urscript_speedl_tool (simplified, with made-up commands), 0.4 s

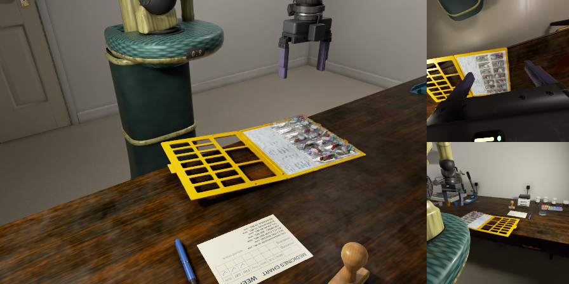R 213 257 801, -2 100 -1, 89 3 45, 110. Camera 403, -2 50 87, 100 5 0

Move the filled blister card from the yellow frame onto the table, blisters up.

speedl(in_tool([-0.172, -0.076, 0.114, 0.02, 0.01, 0.12]), a=5)
rq_move(0)
